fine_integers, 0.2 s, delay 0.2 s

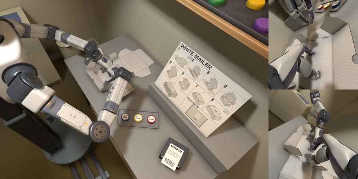R 483 -128 118, 8 22 -97, 0 97 22, 21, tips 15 29 125, 24 65 126, 6 64 125, -10 40 66, -22 39 60. L 505 0 17, 1 0 -100, -56 83 -1, 66, tips 14 -6 124, 23 -86 126, 6 -87 125, -10 -41 65, -21 -39 58. Base. Camera 192 -782 997, 33 46 -82, 82 -57 0
48258,-12816,11794,93,30395,3466,2063,1506,2877,12483,2387,6469,12563,613,6412,12484,-1028,4046,6571,-2161,3883,5953,50466,7,1710,-9207,29934,-38,6584,1428,-599,12447,2294,-8649,12554,604,-8717,12509,-967,-4057,6450,-2096,-3917,5826,0,0,0

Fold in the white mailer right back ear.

58619,-13170,11405,-139,29357,4306,2060,1513,2887,12483,2385,6476,12562,616,6419,12481,-1032,4039,6529,-2131,3888,5960,50292,289,403,-9232,29997,47,6646,1537,-607,12484,2321,-8768,12562,614,-8754,12567,-970,-4056,6454,-2151,-3898,5766,3,-18,2
